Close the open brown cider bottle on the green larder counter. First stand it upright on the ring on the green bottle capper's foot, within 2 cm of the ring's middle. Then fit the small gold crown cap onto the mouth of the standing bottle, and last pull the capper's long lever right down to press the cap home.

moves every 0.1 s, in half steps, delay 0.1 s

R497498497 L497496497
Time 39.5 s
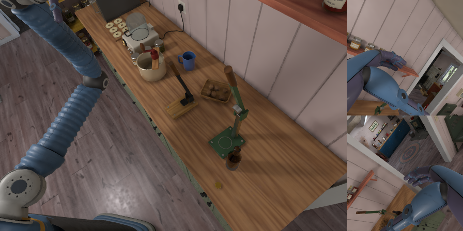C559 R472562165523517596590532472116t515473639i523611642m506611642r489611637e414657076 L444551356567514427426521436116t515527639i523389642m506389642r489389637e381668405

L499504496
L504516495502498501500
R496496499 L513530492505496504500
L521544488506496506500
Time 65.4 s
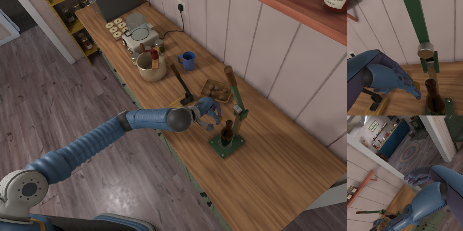C559 R472562165523518596590532472116t515473639i523611642m506611642r489611637e414657077 L523689356550587504466524409014t516486644i515449643m507464573r491466563e404726378

L508496494
L501496496
hold
hold
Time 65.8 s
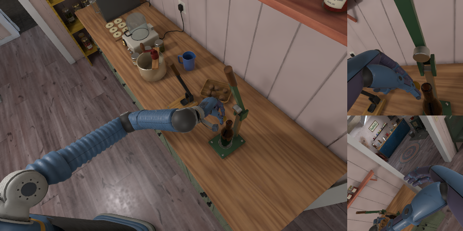C559 R472562165523518596590532472116t515473639i523611642m506611642r489611637e414657077 L526689356550586505467524409014t516486644i515450643m507464573r491466563e405726377

L506498494502500501500
L516500490504500501500
L521502488
L521502488503500499500
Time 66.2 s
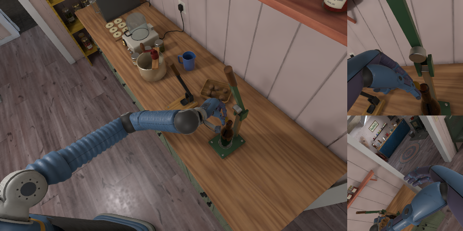C559 R472562165523518596590532472116t515473639i523611642m506611642r489611637e414657077 L529690354549587506466525409014t516486644i515450643m507464573r491466563e407725375

L516504488503500499500
L511504491
L506504495502500501500
L503506497
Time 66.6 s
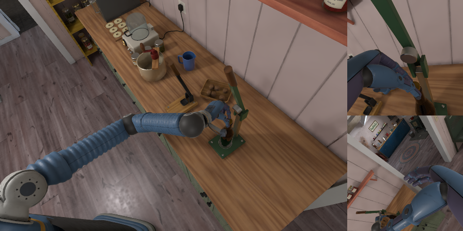C559 R472562165523518596590532472116t515473639i523611642m506611642r489611637e414657077 L532692353549587507466527410014t516486644i515450643m507464573r491466563e409726373

L501506498
L499504497
hold
hold
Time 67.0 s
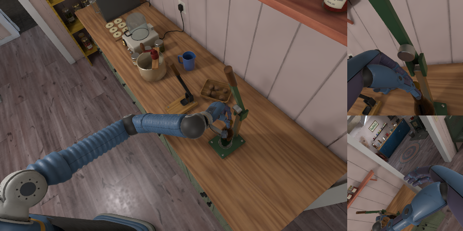C559 R472562165523518596590532472116t515473639i523611642m506611642r489611637e414657077 L533693353549587507466527410014t516486644i515449643m507464573r491466563e409727373

hold
Lt499498500i500503499m500501500
Lt500501500i500499500m500500499
Lm500500499
Lt500501500i500499500m500500499
Lt500501500i500499500
Lt500502500i500498500
Lt499505500i500494500m500500501
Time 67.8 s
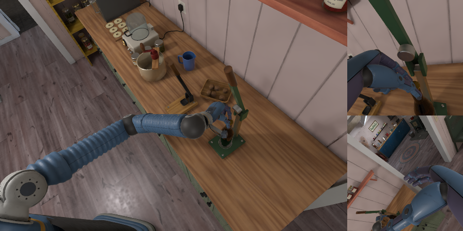C559 R472562165523518596590532472116t515473639i523611642m506611642r489611637e414657077 L533693353549587507466527410016t517487644i515448643m507464573r491466563e409727373

Lt499508499i500488500m500500503r500501504
Lt498511499i500483500r500502506
Li500484500m500500503r500502506
Lt499504499m500500503
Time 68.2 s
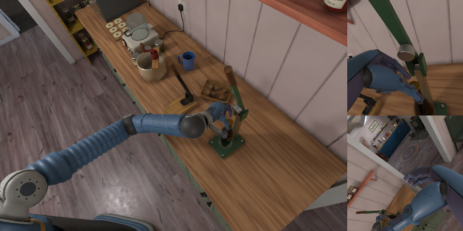C559 R472562165523518596590532472116t515473639i523611642m506611642r489611637e414657077 L533693353549587507466527410035t516498644i515431643m506465576r491468568e409727373

Lt499500500m500501504r500500502
Lt499498500
Lt500497500m500501502
Lt500497500
Lt500496500
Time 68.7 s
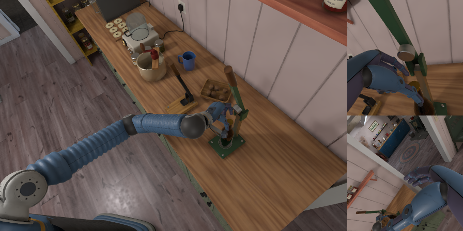C559 R472562165523518596590532472116t515473639i523611642m506611642r489611637e414657077 L533693353549587507466527410036t515497643i515427643m506465580r491468570e409727373

hold
Lt499497500
Lt499497500
Lt499497500
L496490499t499497500e501494503
L494480498
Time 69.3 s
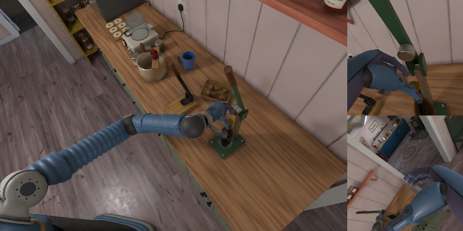C559 R472562165523518596590532472116t515473639i523611642m506611642r489611637e414657077 L533693353549587507466527410031t516492644i515427643m506465580r491468570e409726374

L484468499
L466460500
L449456501
L439456502
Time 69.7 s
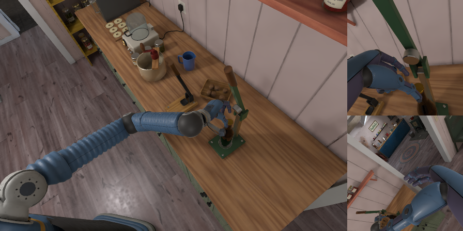C559 R473562165523518596590532472116t515473639i523611642m506611642r489611637e414657076 L529688353549587507466527410030t516491644i515427643m506465580r491468570e409724375

L439460502e480488523
L446466504
L456472501
L464476501
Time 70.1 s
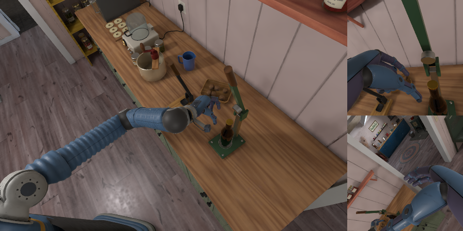C559 R472562165523518596590532472116t515473639i523611642m506611642r489611637e414657077 L516680354550586507466527410030t516491644i515427643m506465580r491468570e404722380

L475482498
hold
hold
L496496499
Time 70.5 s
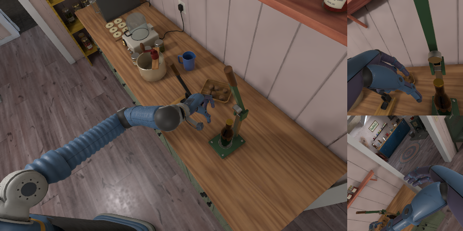C559 R472562165523518596590532472116t515473639i523611642m506611642r489611637e414657077 L513678354549587507466527410030t516491644i515427643m506465580r491468570e403721381

hold
Lt499500500i500498500m500501502
Lt499508500i501489501m500500508r500501506
Lt499518499i504476501m499489538r499496532
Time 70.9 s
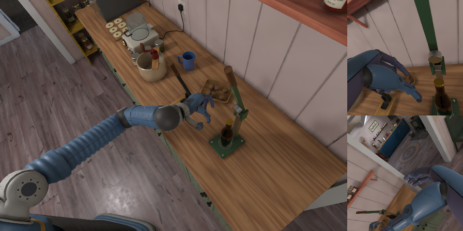C559 R472562165523518596590532472116t515473639i523611642m506611642r489611637e414657077 L512678354549587507466527410031t516491644i515426643m506465580r491468570e403721381

Lt500526498i506470500m497447559r497470558
Lt501525496i507474498m500434549r496429558
Lt501518496m501446523r497433535
Lt500512496m501476503r502457509
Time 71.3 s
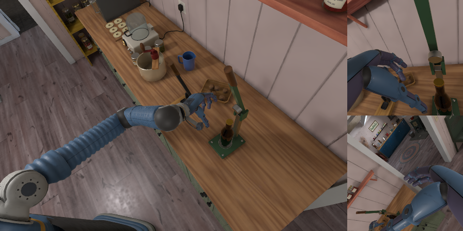C559 R472562165523518596590532472116t515473639i523611642m506611642r489611637e414657077 L513678354549587507466527410102t516519642i522392643m505411641r488423636e403721381

Lm501485500r502481499
Lr502488499
Lr500492499
L499490497499502497500t500497501i500504500m500508500r500506499
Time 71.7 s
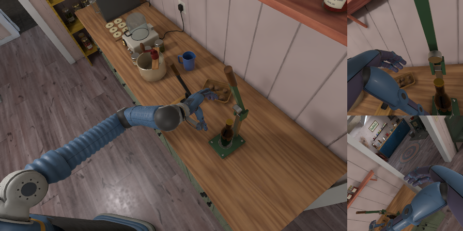C559 R472562165523518596590532472116t515473639i523611642m506611642r489611637e414657077 L512678354549587507466527410116t515527639i523389642m506390642r490390638e403721381

L496484499498502493500t500494502i500508500m500512500r500511500
L496474499495504490500t500491502i500510500m500512500r500511500
L496464501492508485500t499490501i500511500m500510500r500509500
L496452501490512480500t499491503i500511500m500505500r500510500e493514496
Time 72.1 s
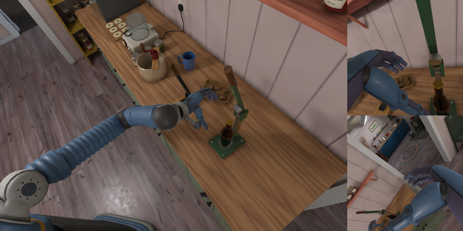C559 R472562165523518596590532472116t515473639i523611642m506611642r489611637e414657077 L513675354553585505466526410107t516521641i523397642m506401642r490399638e403722381

L494446500489514476500t499493503i500506500m500505500r500505500e492518493
L494440500486514470500t500493500i500505500m500504500r500504500e496526486
L496440501484514470500t500493502i500502500m500501500e500534481
L496438501484516470500t500488503i500507500m500503500e503534476
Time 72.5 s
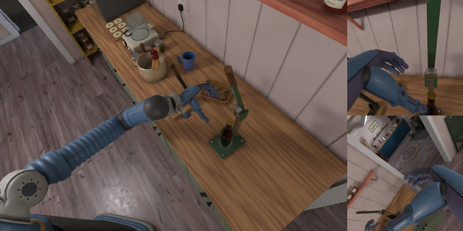C559 R472562165523518596590532472116t515473639i523611642m506611642r489611637e414657076 L513663353568572490461525411086t515509643i523408642m506409642r490408637e401727378

L496438501485516468500t500501498i500502500m500501500e507534473
L497440501485516468500t500497500i500503500m500502500e507536471
L498442499484516470500t501491501i499507500m500505500e510534469
L498440499484516470500t501500498i500499500m500501500
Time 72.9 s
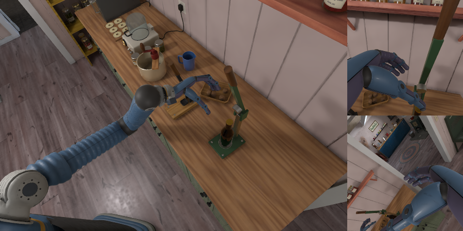C559 R472562165523518596590532472116t515473639i523611642m506611642r489611637e414657077 L514650353580554474456524414080t515506644i523412642m506410642r490409637e403734373

L498442499485516468500t500500498i500501500m500501500
L497442501483516467500t500507496i501495500m500497500
L497440501483516467500i500497500
L498440499484516470500t500502499
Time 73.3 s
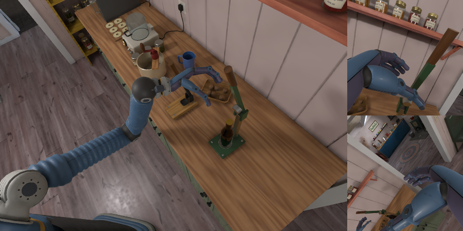C559 R472562165523518596590532472116t515473639i523611642m506611642r489611637e414657076 L514637353586530459451525416079t515506642i523412642m506411642r490409637e407739365

L501440498484516470500
L501438498484516470500
L501440496485516468500e529512461
L511444485486514472500e534508460
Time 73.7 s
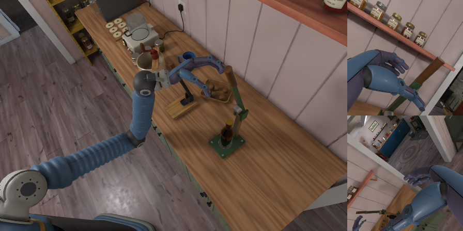C559 R472562165523518596590532472116t515473639i523611642m506611642r489611637e414657077 L515623352584507446447527420082t515507641i523410642m506410642r490409637e413741358

L528454465488510477500e542502453
L539464449492506485500
L543480444496504492500
L535490448
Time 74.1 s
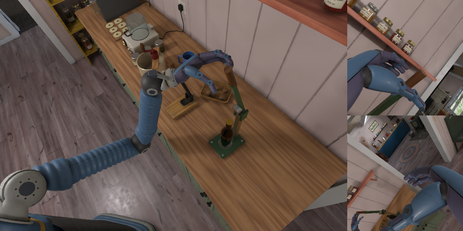C559 R473562165523518596590532472116t515473639i523611642m506611642r489611637e414657077 L522614345580491441445529422082t515507641i523410642m506410642r490409637e422740349

L529494455499500497500
L524494465
L519494473
L510496482
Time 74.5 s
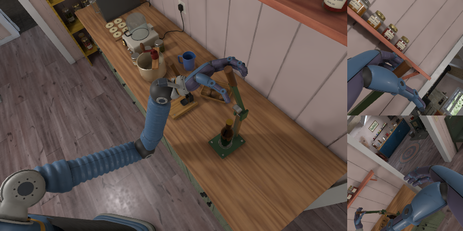C559 R472562165523518596590532472116t515473639i523611642m506611642r489611637e414657077 L528614337580490440445529422082t515507641i523410642m506410642r490409637e426740344

hold
L497496495
hold
hold
hold
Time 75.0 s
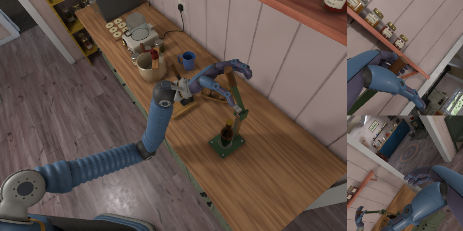C559 R472562165523518596590532472116t515473639i523611642m506611642r489611637e414657077 L530614334580490440445529422082t515507641i523410642m506410642r490409637e427740342

L486500491503502497500t500498500i500502500m500502500r500502500
L474506483506506494500t500495501i500505500m500505500r500505500
L460516475509508490500t500492501i500509500m500508500r500508500
L449524469514512488500t500490502i500511500m500510500r500510500
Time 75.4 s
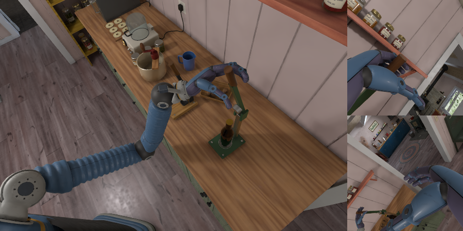C559 R472562165523518596590532472116t515473639i523611642m506611642r489611637e414657077 L525616331577489437444534425073t515502642i523414642m506415642r490414637e423743344

L437534461520514483500t500489501i500499500m500511500r500511500
L432540457523516480500t500498501i499500500m500499500r500503500
L430550457525518481500t500493502i500504500m500498500
L431556459528520479500t500484503i499513499m500499499r500499500
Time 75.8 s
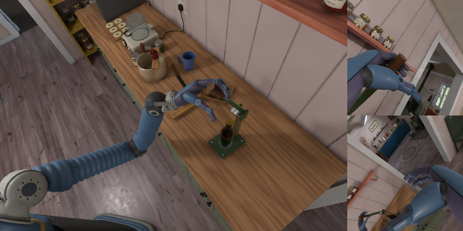C559 R472562165523518596590532472116t515473639i523611642m506611642r489611637e414657077 L511625323568491428442553438061t515493644i523416642m506419642r490421637e406752353

L434562462528520479500t500476502i499516498m500505498r500503499
L437564466529518480500r500504499
L443570467531516481500t501481499i500514498m500511499e388498567
L447574469531516481500t500519497i501497502m500503502r500502501e407504542
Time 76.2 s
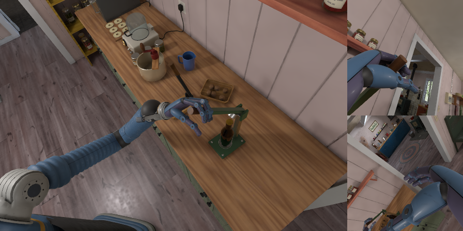C559 R472561165523518596590532472116t515473639i523611642m506611642r489611637e414657076 L498640315558499418445573459025t515469646i522431640m506426640r490424636e381754369

L452576472531514482500i502494503e429522511
L455576475531512482500i501490503r500501501e457546472
L460578479533512483500i501496501e478564438
L464580480533512483500e484562432
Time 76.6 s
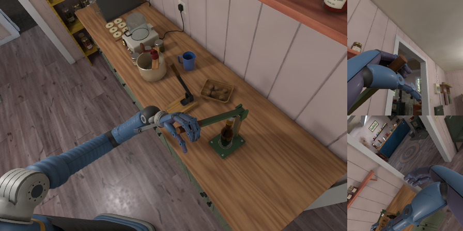C559 R472562165523518596590532472116t515473639i523611642m506611642r489611637e414657077 L488658310551511415452586482050t515490644i524423643m506427642r490425638e369762365

L469576486532510485500i500501500
L474576490530508486500i500502500
L479572493530508486500i499503500
L483568495527506488500i499504499
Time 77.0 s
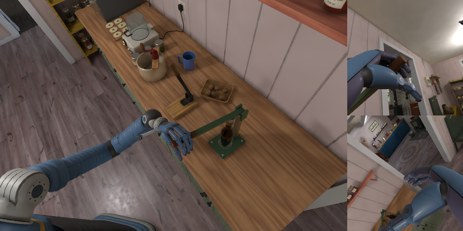C559 R472562165523518596590532472116t515473639i523611642m506611642r489611637e414657077 L483674309548523415460592502050t515490644i524423643m506427642r490425638e366769357

L487562496526504489500
L490558497524504489500i500503499
L492554499522504490500
L494550500519502491500i500502500
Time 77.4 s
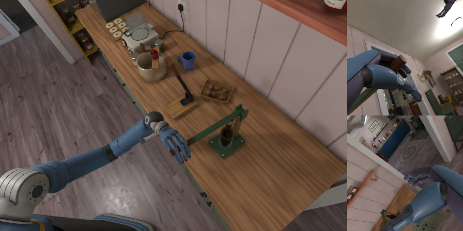C559 R472562165523518596590532472116t515473639i523611642m506611642r489611637e414657077 L481688308548534419468593520049t515490644i523426642m506427642r490425638e362774352

L497544501519500493500i500502500e485502501
L497542501517500493500e487502502
L499538502513502492500e489506494
L500536500511502491500
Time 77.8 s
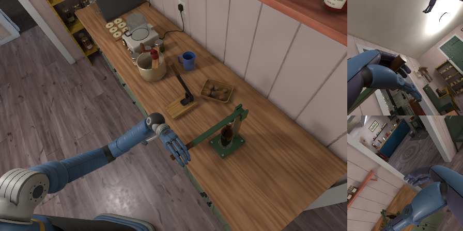C559 R472562165523518596590532472116t515473639i523611642m506611642r489611637e414657077 L481698310550541423474591531051t515490644i523420642m506427642r490425638e358775351

L503540499509500492500i500511500
L502526501505500491500i500505500
L500516500504500493500
L498512499504500495500i499505500
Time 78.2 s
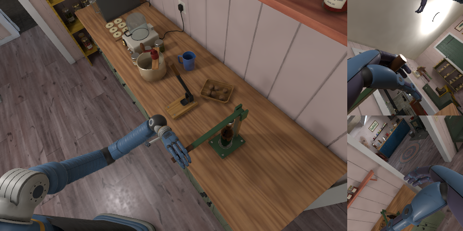C559 R472562165523518596590532472116t515473639i523611642m506611642r489611637e414657077 L481705310552542425479591537050t515490644i524424642m506427642r490425638e356777348

L498512499
L501510498i499510500
Li500513500
Li500514500
